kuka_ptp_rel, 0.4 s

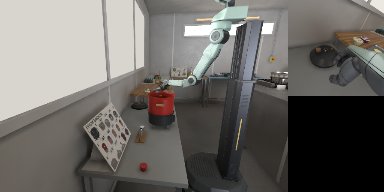R joints 40 22 63 18 -46 7, 642 -356 119, 27 25 -93, 68 -73 0, 41, tips 20 26 149, 31 86 150, 8 87 150, -13 48 80. Torso joints 740. Base. Camera 406 1312 597, 20 -95 -25, -98 -20 0

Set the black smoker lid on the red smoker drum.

PTP_REL {A1 -0.28, A2 0.59, A3 -1.28, A4 -0.26, A5 0.56, A6 0.18}
GRIP(40.9)
SET_base({forward 25.3, left 0.0, turn_left 0.03})
